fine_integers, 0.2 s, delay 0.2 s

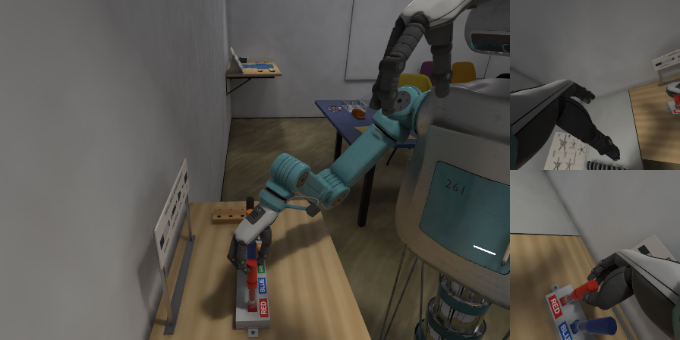R 546 -228 968, 1 1 -100, 100 -3 1, 22, tips 14 28 124, 24 66 125, 6 66 125. L 472 27 1383, 0 0 -100, -100 0 0, 96, tips 15 12 123, 21 -106 124, 4 -106 125. Base. Camera 834 252 1465, -48 -77 -43, -85 53 -1
54571,-22755,96774,-22519,-21884,-248,2234,1429,2847,12407,2383,6570,12520,577,6592,12504,47181,2737,138270,22200,-22214,-11,9600,1519,1198,12310,2117,-10567,12423,409,-10622,12529,0,0,0

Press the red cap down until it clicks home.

55981,-22779,98553,-22537,-21912,-47,3064,1520,2375,12409,2383,6970,12520,577,6992,12504,47181,2749,138278,22200,-22213,-10,9600,1519,1198,12310,2117,-10567,12423,409,-10622,12529,-17,-14,-4
